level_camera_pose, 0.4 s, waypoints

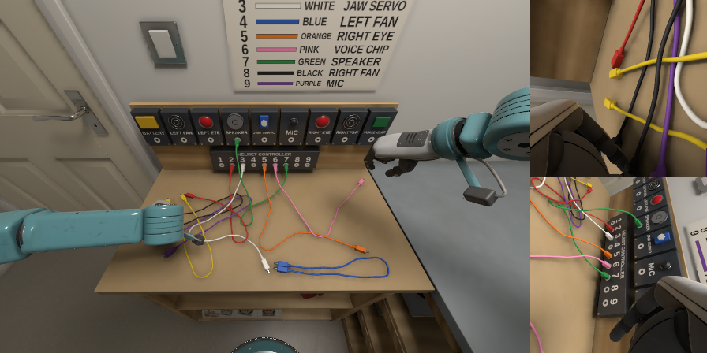R 271 298 313, 24 91 34, -82 0 57, 12, tips 15 28 124, 16 66 125, 6 43 74. L -311 479 258, -56 82 -13, 24 1 -97, 0, tips 15 -36 124, 16 -57 126, 6 -39 69. Base. Head 0 46. Camera 493, 0 72 70, 100 0 0
R568574328524591534418500557012t500500500i500500500m500500500 L422620314444582487524501403000t500500500i500500500m500500500 B500500500 E500500

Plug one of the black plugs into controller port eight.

R568574328524591534418500557011 L422616314444582486524500403000t505473488i505528486m500501501 E501500
